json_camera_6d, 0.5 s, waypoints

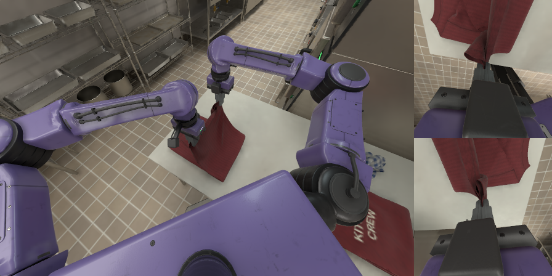R 57 -162 614, 6 52 85, -87 -38 30, 4. L -52 12 514, 6 53 84, 87 38 -31, 4. Base. Head -22 60. Camera 677, 0 -50 -86
{"right": {"position": [0.057, -0.162, 0.614], "rotation": [-0.483, 0.760, -0.435, -0.873, -0.384, 0.299], "gripper": 0.004}, "left": {"position": [-0.052, 0.012, 0.514], "rotation": [0.487, -0.755, 0.439, 0.871, 0.382, -0.308], "gripper": 0.004}, "base": [0.000, 0.000, 0.000], "head": [-0.385, 1.046]}

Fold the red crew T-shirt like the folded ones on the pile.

{"right": {"position": [0.117, -0.128, 0.594], "rotation": [-0.494, 0.751, -0.438, -0.867, -0.389, 0.312], "gripper": 0.002}, "left": {"position": [-0.007, 0.038, 0.499], "rotation": [0.562, -0.716, 0.414, 0.825, 0.445, -0.349], "gripper": 0.001}, "base": [0.032, 0.001, 0.073], "head": [-0.383, 1.046]}
